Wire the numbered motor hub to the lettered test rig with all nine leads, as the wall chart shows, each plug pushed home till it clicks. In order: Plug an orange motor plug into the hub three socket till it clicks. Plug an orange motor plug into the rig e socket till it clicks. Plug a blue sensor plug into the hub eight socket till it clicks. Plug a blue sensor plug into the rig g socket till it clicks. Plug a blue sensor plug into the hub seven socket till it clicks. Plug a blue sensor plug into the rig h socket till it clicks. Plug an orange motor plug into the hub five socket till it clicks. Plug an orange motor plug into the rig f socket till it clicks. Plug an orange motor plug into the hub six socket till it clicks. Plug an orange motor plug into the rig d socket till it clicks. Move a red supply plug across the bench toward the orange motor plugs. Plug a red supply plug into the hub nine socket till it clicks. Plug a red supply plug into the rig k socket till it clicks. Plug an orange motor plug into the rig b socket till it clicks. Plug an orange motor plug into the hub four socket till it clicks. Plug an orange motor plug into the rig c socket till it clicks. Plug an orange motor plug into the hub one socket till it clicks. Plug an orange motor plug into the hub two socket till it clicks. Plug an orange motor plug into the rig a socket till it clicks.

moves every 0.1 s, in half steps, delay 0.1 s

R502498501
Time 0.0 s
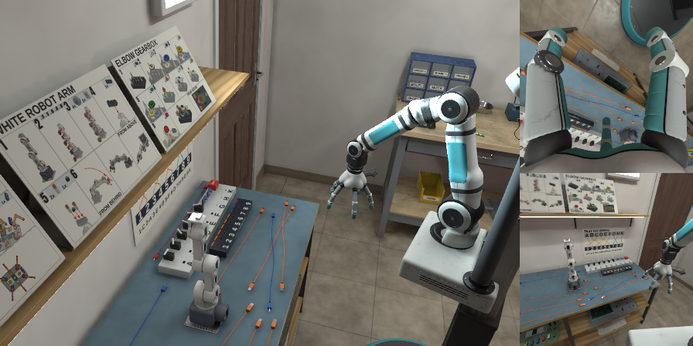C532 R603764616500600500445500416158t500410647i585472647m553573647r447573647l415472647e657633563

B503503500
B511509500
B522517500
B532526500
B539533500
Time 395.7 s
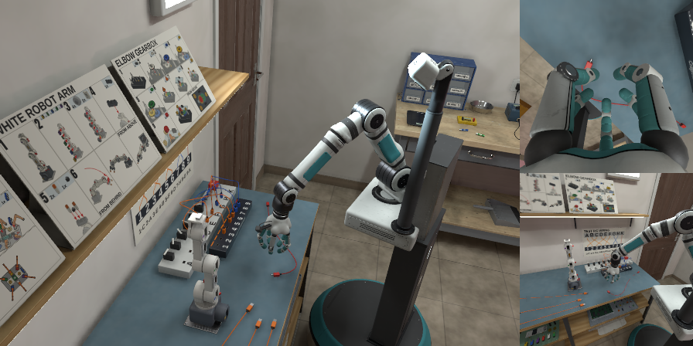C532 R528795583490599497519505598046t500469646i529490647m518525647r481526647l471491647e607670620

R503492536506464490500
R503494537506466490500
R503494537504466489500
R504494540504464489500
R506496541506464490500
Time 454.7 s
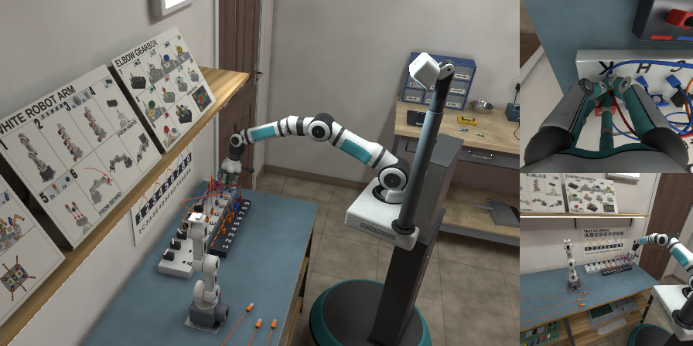C532 R476809704478597491412476460010t500494645i509495647m513513644r492513645l493502646e577710673

hold
hold
R506532500
R508532501
R507532505
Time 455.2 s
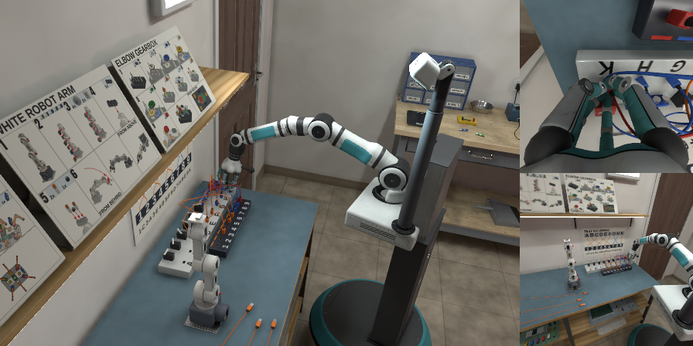C532 R476809704478597491412476460010t500495645i509495647m513512644r492513645l493502645e577710673

R502530505
R499530502
R496530499
R500530496
R501530492
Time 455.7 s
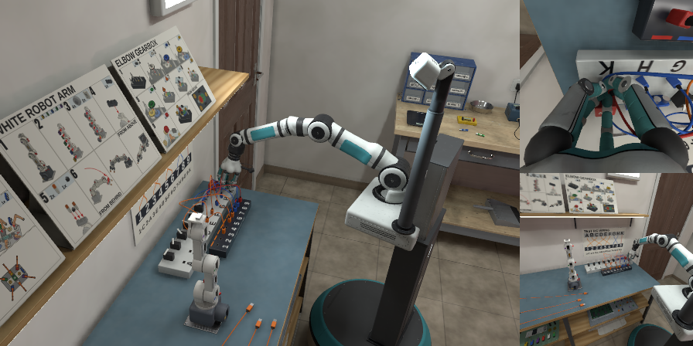C532 R476809704479597490412477460010t500494645i509494647m514512644r492513645l493502645e576711673

R505530493
R510530495
R509530499
R506530500
R506530500
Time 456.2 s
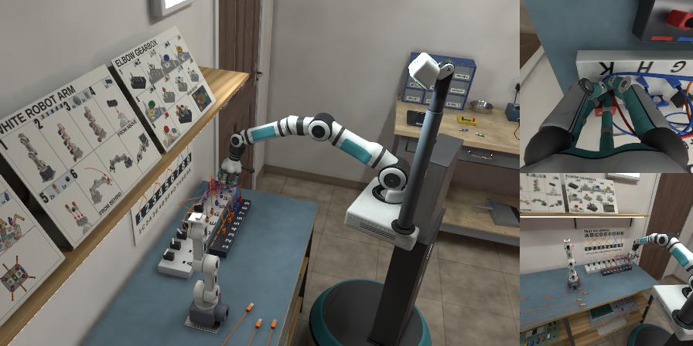C532 R476809704478597491412476460010t500494645i509494647m514512644r492513645l493502645e577710673

hold
hold
R508530501
R512530502
R509530505
R502530505
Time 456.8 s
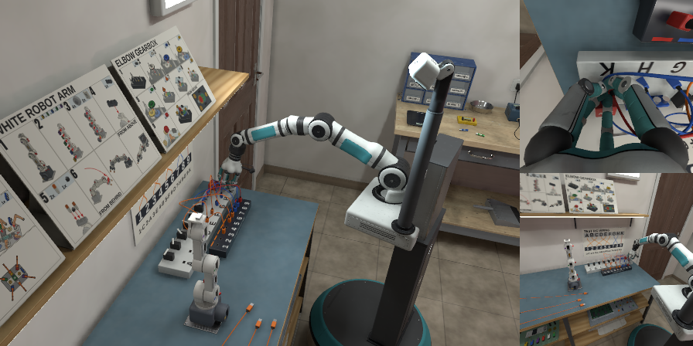C532 R476809705478597490412476460010t500495645i508494646m514512644r493513645l493502645e577710673

R499528502
R496526499
R498524493
R504524491
R507524492
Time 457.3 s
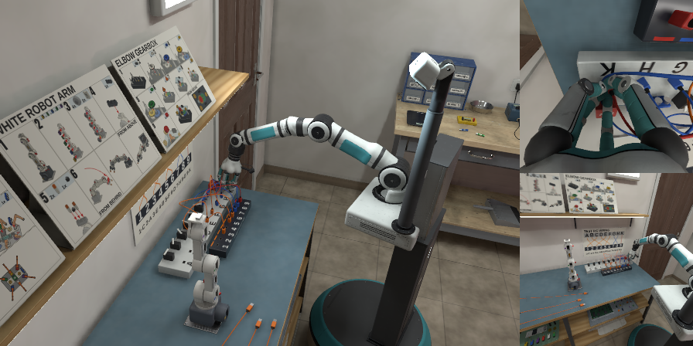C532 R476810705478597491412476460010t500494645i508494646m514511644r493513645l493502645e576711673

R511524494
R510524497
R509524499
R509524499
R507524498
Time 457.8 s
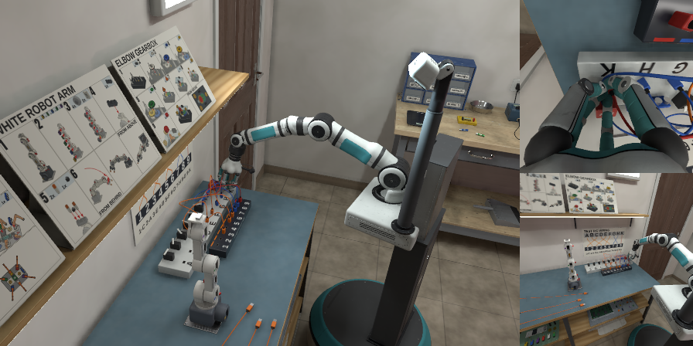C532 R476810705478597491412476460010t500494645i508494646m514511644r493513645l493502645e577710673

hold
hold
R504510500501500498500t500524481m477475476r518471473l534506469
R503500499500500500500t500514488i476511478m482482484r513478482l523503480
R502498501t500495497i498504493m493496496r502494495l501497495
Rt500481501i514499499m502508502r493506501l484491501
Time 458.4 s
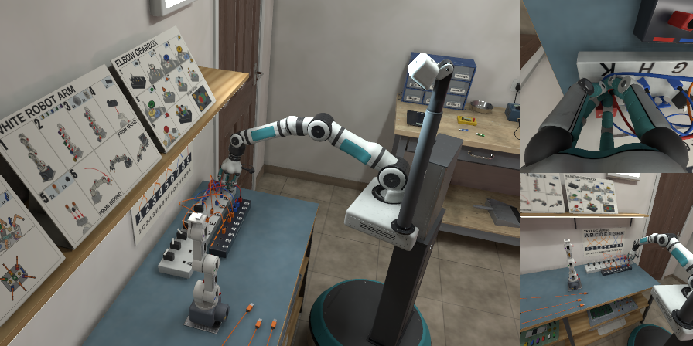C532 R476810705478597490412476460011t500492645i509493646m514511643r493513644l493501644e577710673

R504496501t500481502i517498500m503510503r491509502l482491502
Rt500483503i518499502m503512504r492510503
Rt500494501i509499502m501507503r496506502
R503496499i502500501m499503501r499502501l497499501
R503494499t500501500i499500500m499499499r501499499l501500500
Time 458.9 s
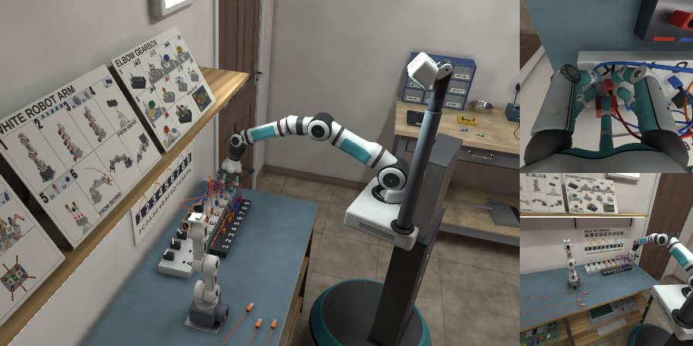C532 R476809705478597491412476460038t500473646i526492646m516522647r484522647l476492646e577709673

R502492501t500505499i494502498m495494497r505494497l507502498
R504488501t500509496i489503495m493489494r508489494l512504494
R504480501t500509496i488504494m492490494r508489494l512504494
R503472499t500502499i496501498m498497498r502496498l504501498
R503464499t500492502i508498503m505507503r494507503l491497503
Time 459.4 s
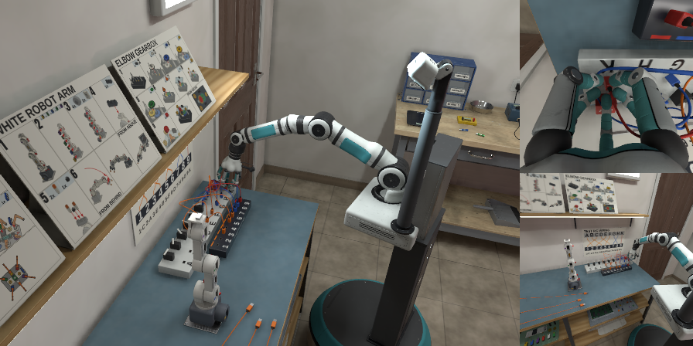C532 R476806705478597491412476460016t500482643i516495642m509512642r492512641l486496641e578707673

R506448500t500487503i515495505m509513505r490514505l483495505
R509434499m509512504l485495504
R511428498t500494501
R511428498r497504501
R511430498t500499501
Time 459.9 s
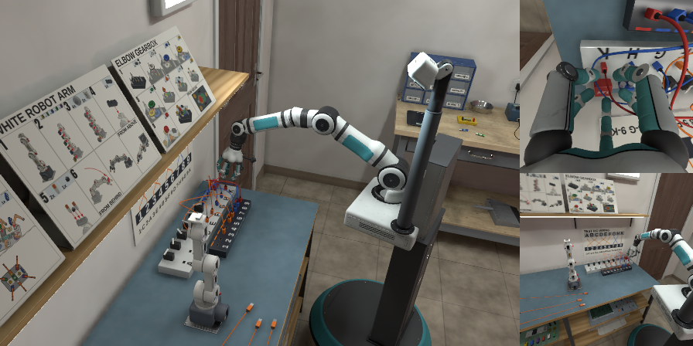C532 R478791704478597491412476460045t500469646i529490646m518525646r482524646l471491646e582699671

R511430500
R511428500
R514430497
R529440486507492494500
R548454476515484489500
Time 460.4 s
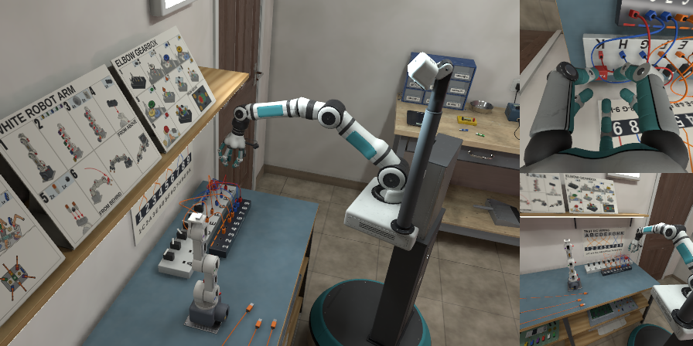C532 R481772703479597491412477459048t500468647i530490646m519526646r481526646l470490646e587690668

R561470464519480484500
R570484458521478480500
R571498455521476480500
R572506453522476481500
R575512452522476481500
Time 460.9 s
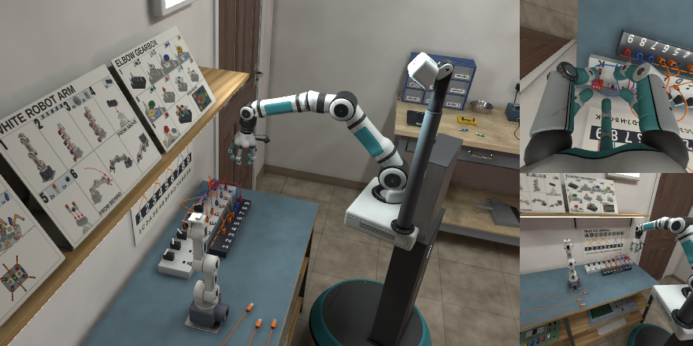C532 R498767693494600507420499439048t500468647i530490646m519526646r481526646l470490646e597676658

R575516450521476478500
R574520447521478478500
R574524447521478480500
R575528445522476481500
R577532444522476481500
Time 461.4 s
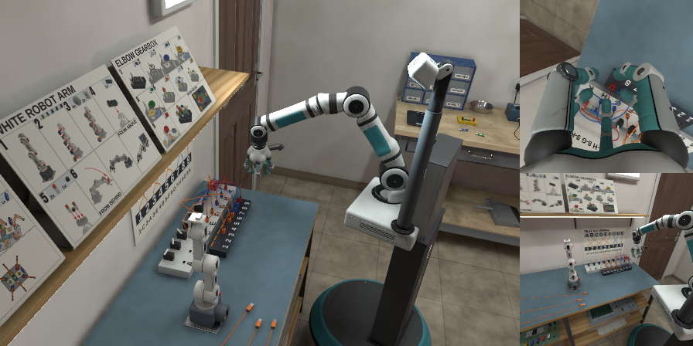C532 R520774678509595530440530426048t500468647i530490646m519526646r481526646l470490646e605669647

R576536443521478480500
R576538443521478480500
R576542443521476480500
R576542443520478482500
R570542448519480484500
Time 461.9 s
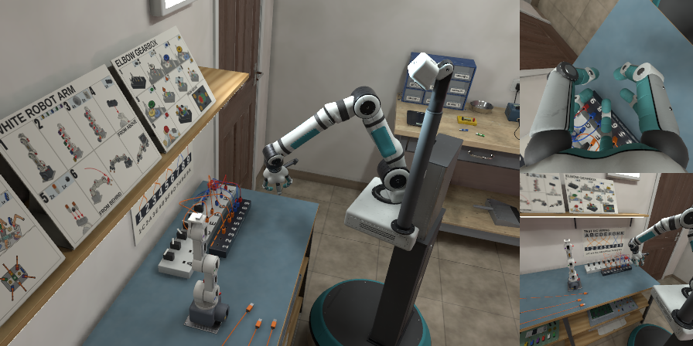C532 R539784665516585550462552423048t500468647i530490646m519526646r481526646l470490646e609666637

R561538453517482485500
R547530467511488487500
R532520478507492492500
R517510489
hold
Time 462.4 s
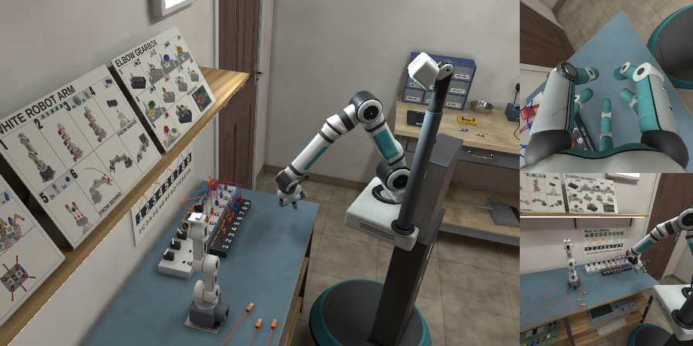C532 R551792655517577562478564426048t500468647i530490646m519526646r481526646l470490646e607668631

hold
R502498501500500500500
hold
B499503500
B498507500
B496512500
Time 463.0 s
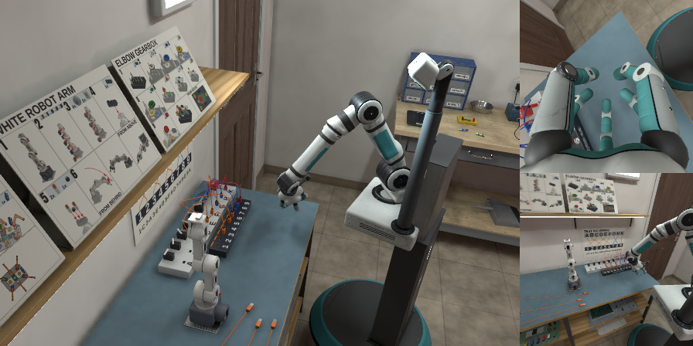C532 R551792654517577562478564426048t500468647i530490646m519526646r481526646l470490646e607668630

B495518500
B493523500
B491528500
B490532500
B489536500
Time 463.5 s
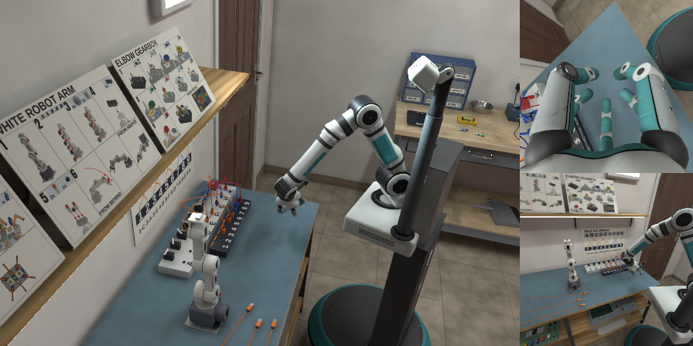C532 R548792642517577562478564426048t500468647i530490646m519526646r481526646l470490646e603668616

B488539500
B487543500
B486546500
B485548500
B485550500
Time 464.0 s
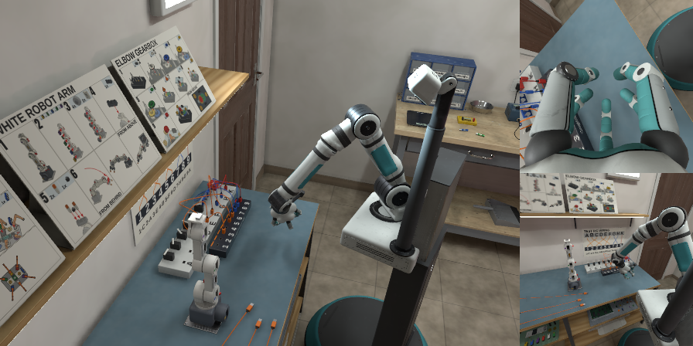C532 R540792616517577562478564426048t500468647i530490646m519526646r481526646l470490646e596668592

B484552499
B484554499
B484554500
B483554500
B483553500
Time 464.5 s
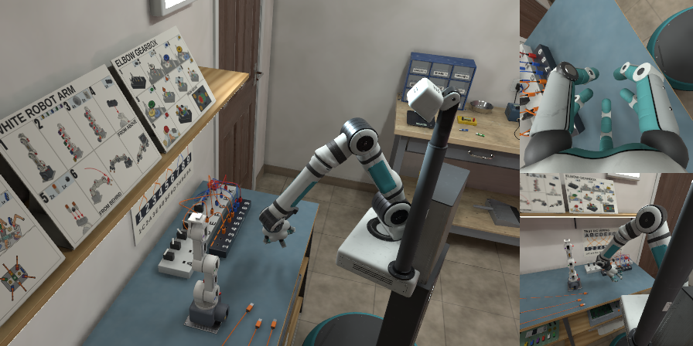C532 R532792590518577562478564427048t500468647i530490646m519526646r481526646l470490646e587668563

B484552500
B485551500
B485549500
B486547500
B487544500
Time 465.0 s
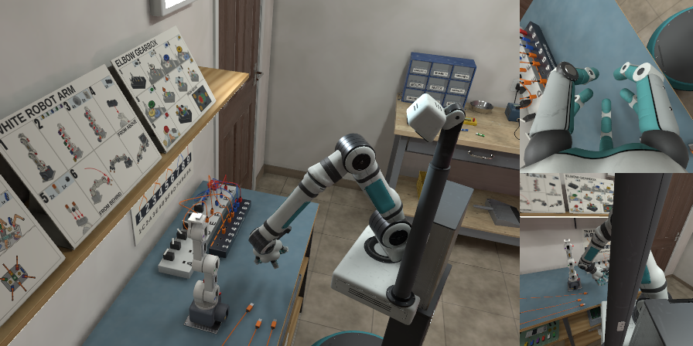C532 R524792562518577562478564427048t500468647i530490646m519526646r481526646l470490646e579668536

B488540500
B489536500
B490533500
B491528500
B492523500
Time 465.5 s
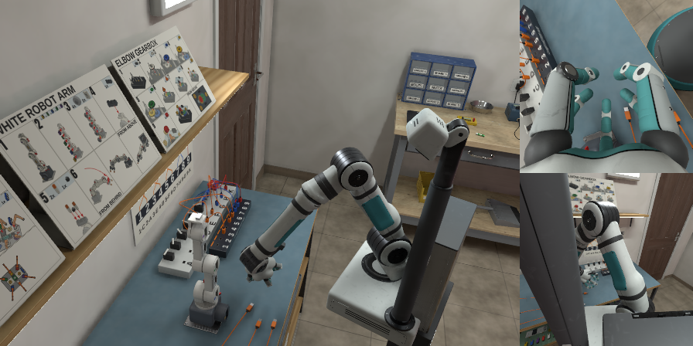C532 R518792542518577562478564427048t500468647i530490646m519526646r481526646l470490646e574668516

B494519500
B496514500
B498508500
hold
hold
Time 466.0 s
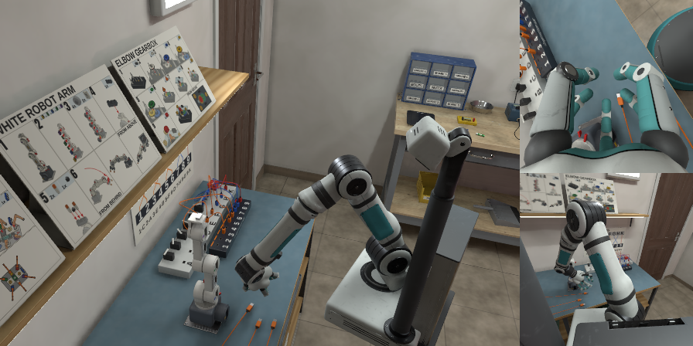C532 R516792534518577562478564427048t500468647i530490646m519526646r481526646l470490646e572668510

hold
hold
hold
R495512496
R487528489
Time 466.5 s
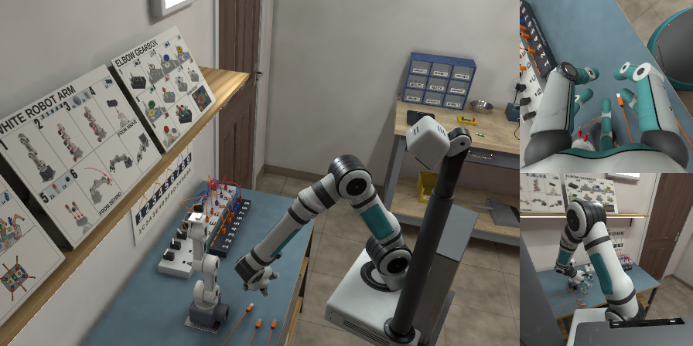C532 R516792534518577562478564427048t500468647i530490646m519526646r481526646l470490646e571669510

R479546483
R475560482
R476564484
R481562488500498500500
R488548493
